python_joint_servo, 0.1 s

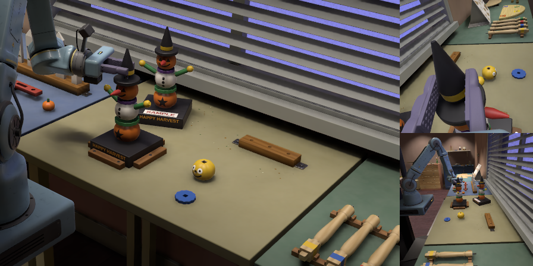R joints -32 37 -3 129 -114 108 -49, 465 12 220, 34 -94 -3, -94 -34 0, 30. Torso joints 485. Camera -616 -949 817, 73 50 -46, 58 -81 5
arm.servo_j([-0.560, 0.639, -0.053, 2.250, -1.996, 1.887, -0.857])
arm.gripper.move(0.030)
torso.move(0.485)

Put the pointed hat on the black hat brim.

arm.servo_j([-0.558, 0.654, -0.050, 2.250, -1.995, 1.885, -0.840])
arm.gripper.move(0.000)
